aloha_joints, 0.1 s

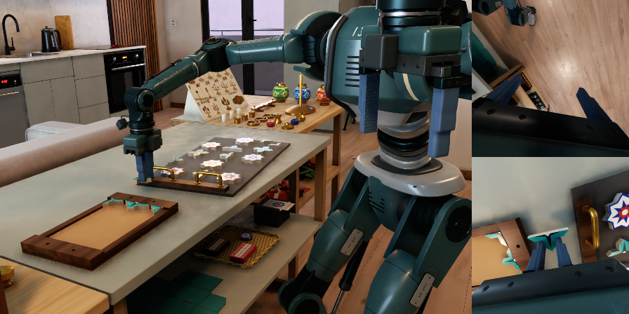R joints 84 50 -102 79 89 -73 -104, 522 -329 61, 0 0 -100, -73 -68 0, 21. L joints 2 109 12 100 111 -99 13, 358 472 339, 0 0 -100, 0 100 0, 110. Torso joints 391. Base. Camera 727 906 479, -34 -89 -29, -93 36 -3
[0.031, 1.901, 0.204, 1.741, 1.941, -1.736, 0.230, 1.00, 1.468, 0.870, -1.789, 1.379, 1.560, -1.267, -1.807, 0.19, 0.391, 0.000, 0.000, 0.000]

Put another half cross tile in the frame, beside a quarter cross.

[0.016, 1.904, 0.207, 1.731, 1.942, -1.729, 0.221, 1.00, 1.467, 0.862, -1.789, 1.370, 1.560, -1.270, -1.806, 0.14, 0.391, 0.009, 0.008, 0.000]
